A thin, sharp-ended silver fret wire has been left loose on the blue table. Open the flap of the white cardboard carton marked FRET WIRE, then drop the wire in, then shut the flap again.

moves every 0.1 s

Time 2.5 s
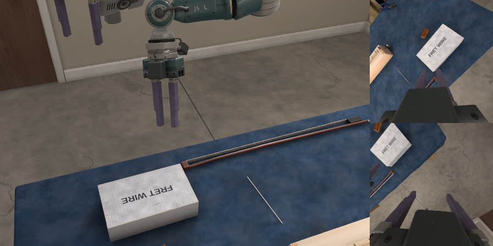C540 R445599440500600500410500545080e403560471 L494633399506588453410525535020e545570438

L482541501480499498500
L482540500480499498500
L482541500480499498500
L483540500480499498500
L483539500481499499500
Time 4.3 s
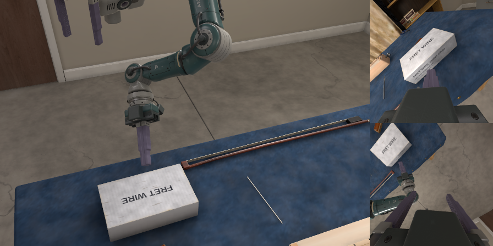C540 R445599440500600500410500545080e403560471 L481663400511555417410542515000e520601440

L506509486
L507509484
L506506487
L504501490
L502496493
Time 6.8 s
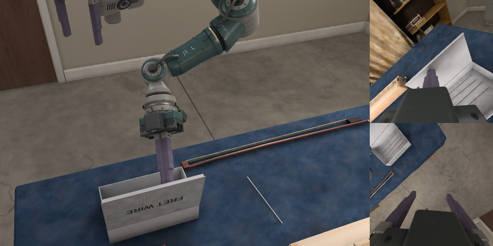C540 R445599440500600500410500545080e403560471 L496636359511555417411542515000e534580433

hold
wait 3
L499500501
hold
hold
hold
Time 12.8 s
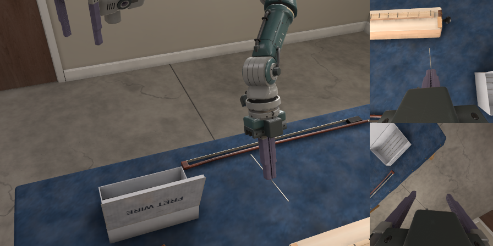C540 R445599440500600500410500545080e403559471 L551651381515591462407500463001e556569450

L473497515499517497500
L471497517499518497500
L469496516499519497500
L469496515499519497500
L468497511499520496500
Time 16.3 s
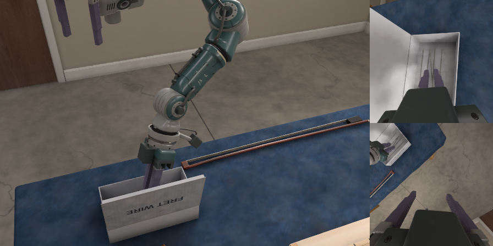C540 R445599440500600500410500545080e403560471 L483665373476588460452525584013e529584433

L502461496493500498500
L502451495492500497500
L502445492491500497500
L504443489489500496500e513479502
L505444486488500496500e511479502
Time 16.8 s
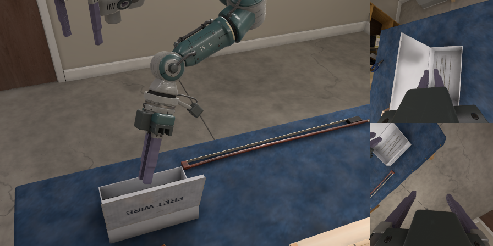C540 R445599440500600500410500545080e403560471 L484640370480582447454540579013e538575434

L507447482488500496500
L510456474490500496500
L512466466491500497500
L513482459
L515497458
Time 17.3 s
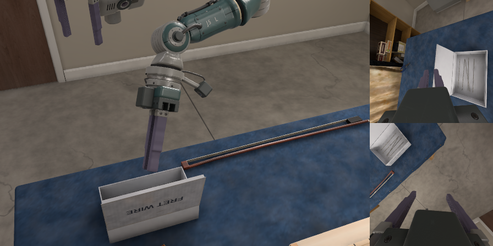C540 R445599440500600500410500545080e403560471 L489620355485574434456555571013e538569433

L511512467
L507524480
L501530497
L496528512
L490517527
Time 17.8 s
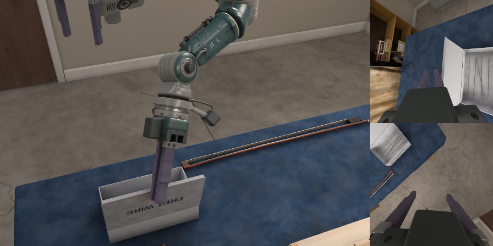C540 R445599440500600500410500545080e403560471 L492631348485573434456555571012e533573431

L487506538
L484512546
L484512544500500500500
L486518540
L488526537
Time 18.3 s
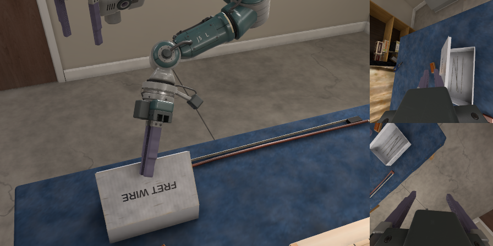C540 R445599440500600500410500545080e403560471 L485636368485573433456556571013e539576435

L489532531
L491534524e493513500
L495531516
L497526510
L498522506
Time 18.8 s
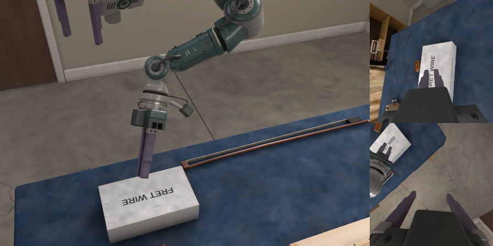C540 R445599440500600500410500545080e403559471 L481652380485573434456555571013e537583436

L498516504
L499509502
hold
hold
hold
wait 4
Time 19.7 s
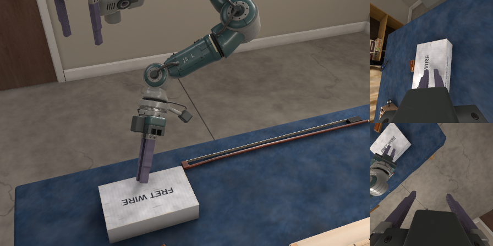C540 R445599440500600500410500545080e403560471 L480656381485573434456555571013e535585436

L503489501
L507477504500500500540
L514466508500500500540
L519461512500500500540
L521460513500500500540
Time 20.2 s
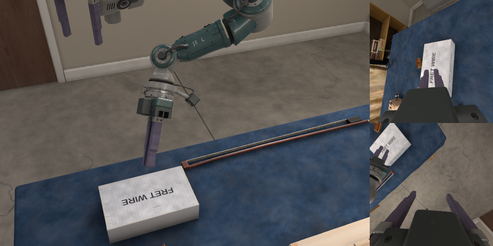C540 R445599440500600500410500545080e403560471 L485644384485573434456555571013e544578439

L521464513500500500540
L516473510500500500540
L510483506500500500540
L505492503500500500540
L502497501500500500532
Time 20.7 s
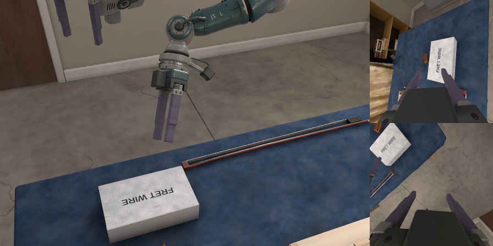C540 R445599440500600500410500545080e403560471 L493631388484573434456555571053e552571445

hold
hold
hold
hold
hold
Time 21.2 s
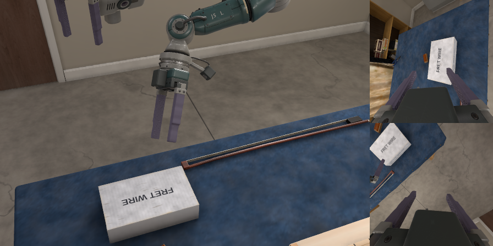C540 R445599440500600500410500545080e403559471 L493631388484573434456555571080e552571445

hold
hold
hold
hold
hold
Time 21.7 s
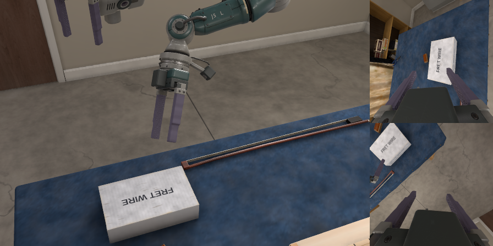C540 R445599440500600500410500545080e403559471 L493631388484573434456555571080e552571445

done
